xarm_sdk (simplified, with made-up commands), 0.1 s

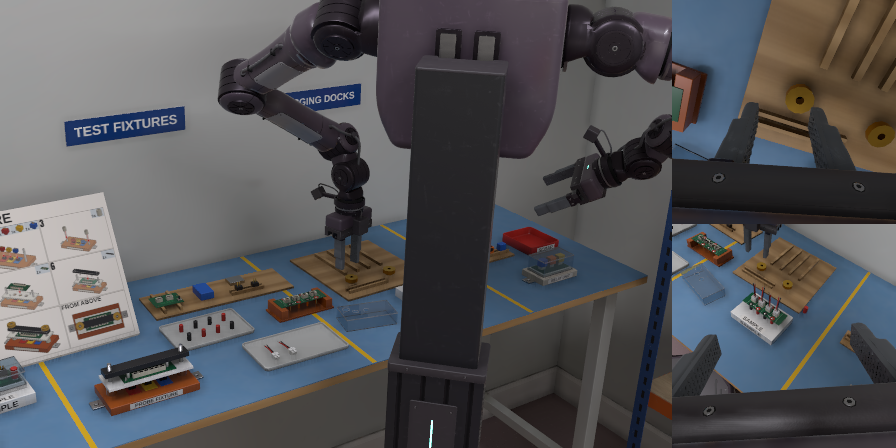R 348 -154 280, 21 83 -52, 97 -10 22, 110. L 368 265 67, 0 0 -100, 89 -47 0, 42. Base. Camera -1461 -112 922, 90 20 -38, 23 -97 2
right.set_servo_cartesian([347.8, -154.3, 280.0, 157.0, -55.8, 103.2])
right.set_gripper_position(850)
left.set_servo_cartesian([368.1, 265.4, 67.2, -179.8, -0.1, 62.3])
left.set_gripper_position(323)
base.move(0.0, 0.0, 0.0)

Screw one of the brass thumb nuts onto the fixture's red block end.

right.set_servo_cartesian([348.0, -154.6, 279.8, 156.9, -55.9, 103.3])
left.set_servo_cartesian([382.1, 258.3, 49.6, -179.8, 0.0, 62.1])
